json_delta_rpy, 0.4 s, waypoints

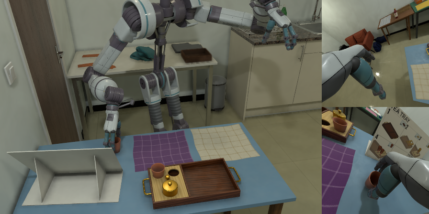R 325 -593 65, -1 0 -100, 64 -77 0, 80, tips 22 8 153, 30 108 155, 5 107 154. L 688 190 507, 0 0 -100, -100 0 0, 119, tips 22 14 152, 30 -130 154, 6 -130 154. Base. Camera 1432 -1080 944, -70 51 -50, 60 80 -4

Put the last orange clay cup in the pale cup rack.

{"right": {"position": {"x": -0.1, "y": 0.0, "z": -0.1}, "grip": 0.57, "thumb": {"thumb_x": 0.0, "thumb_y": 5.4, "thumb_z": 0.0}, "index": {"index_x": 0.0, "index_y": -6.2, "index_z": 0.0}, "middle": {"middle_x": 0.0, "middle_y": -7.7, "middle_z": 0.0}}, "left": {"position": {"x": 0.1, "y": 0.0, "z": -0.1}}}
